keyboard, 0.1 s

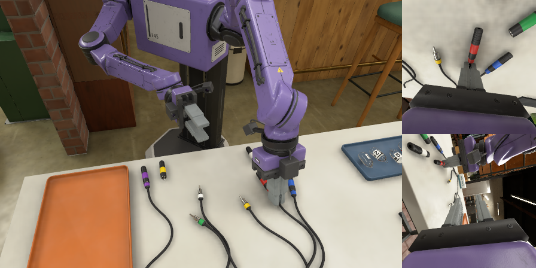R 8 434 489, 45 0 -90, 0 -100 0, 32. L 171 508 357, 10 96 -26, 94 0 35, 4. Camera 524, 1 67 74, 100 -1 0

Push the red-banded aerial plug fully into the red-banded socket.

L> z19
